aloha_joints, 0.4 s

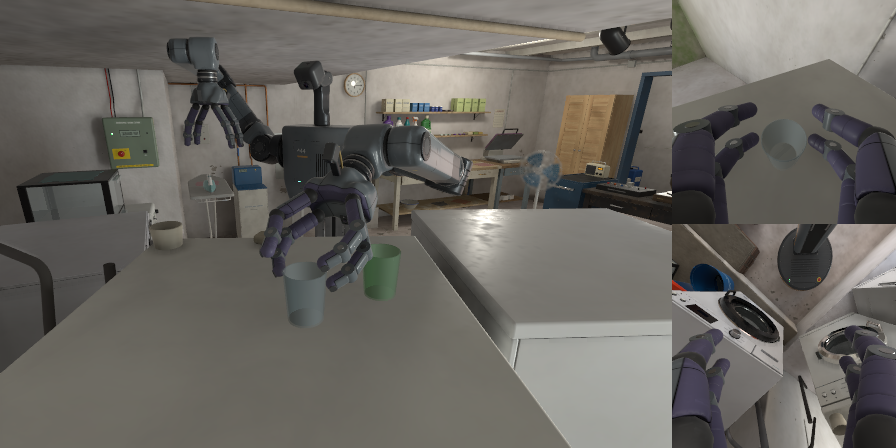R joints 16 136 15 116 -36 95 118, 379 -233 1539, 0 0 -100, 0 100 0, 151, tips 22 -87 176, 22 87 176, -22 87 176, -22 -87 176. L joints 86 53 -68 64 -106 46 -85, 934 375 1449, 86 -8 -50, -9 -100 -1, 69, tips 22 44 176, 22 -44 176, -22 -44 176, -22 44 176. Torso joints 872. Camera 1338 590 1655, -88 -36 -31, -38 92 1
[1.501, 0.921, -1.183, 1.117, -1.848, 0.806, -1.479, 0.46, 0.022, 0.044, 0.176, 0.022, -0.044, 0.176, -0.022, -0.044, 0.176, -0.022, 0.044, 0.176, 0.272, 2.373, 0.257, 2.017, -0.621, 1.659, 2.056, 1.00, 0.022, -0.087, 0.176, 0.022, 0.087, 0.176, -0.022, 0.087, 0.176, -0.022, -0.087, 0.176, 0.872]

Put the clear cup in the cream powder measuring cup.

[1.498, 0.921, -1.183, 1.116, -1.847, 0.803, -1.481, 0.42, 0.022, 0.039, 0.176, 0.022, -0.039, 0.176, -0.022, -0.039, 0.176, -0.022, 0.039, 0.176, 0.271, 2.373, 0.257, 2.017, -0.621, 1.659, 2.056, 1.00, 0.022, -0.087, 0.176, 0.022, 0.087, 0.176, -0.022, 0.087, 0.176, -0.022, -0.087, 0.176, 0.872]
